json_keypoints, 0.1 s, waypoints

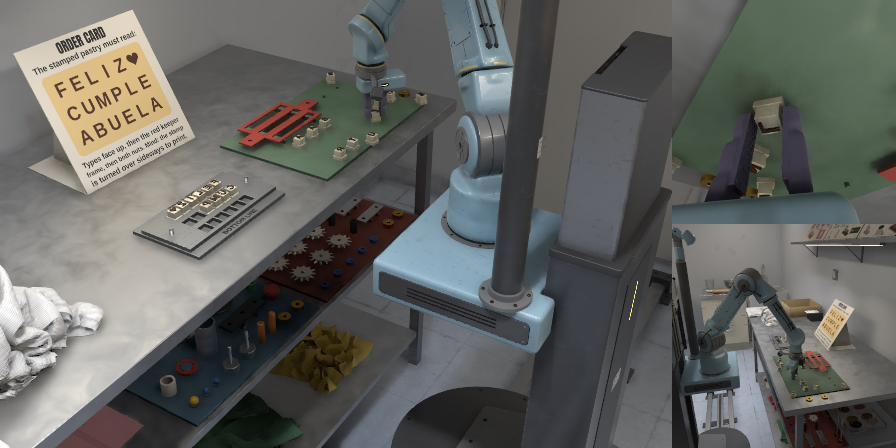R 451 -229 882, 0 1 -100, 61 79 1, 23. Base. Camera -457 1304 1739, 46 -70 -55, -84 -54 -1
{"arm": {"points": [451.0, -229.8, 1001.6, 438.0, -245.9, 881.5, 464.3, -212.0, 881.8]}, "base": [0.0, 0.0, 0.000]}

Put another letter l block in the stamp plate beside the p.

{"arm": {"points": [450.6, -231.8, 999.8, 437.8, -247.4, 879.5, 463.9, -213.2, 880.0]}, "base": [0.1, -0.1, 0.000]}
